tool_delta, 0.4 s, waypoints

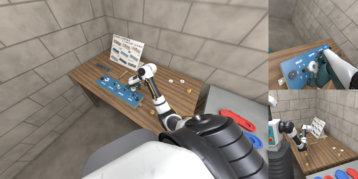R -7 566 437, 0 100 -1, -100 0 8, 22, tips 16 21 106, 17 73 108, 6 44 64, -10 41 57, -22 41 52. Base. Head -25 52. Camera 704, 0 79 61, 100 0 0

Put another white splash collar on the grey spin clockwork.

R500504551500500500485t500503499i500497498m500500500r500500500l500500500 E501500
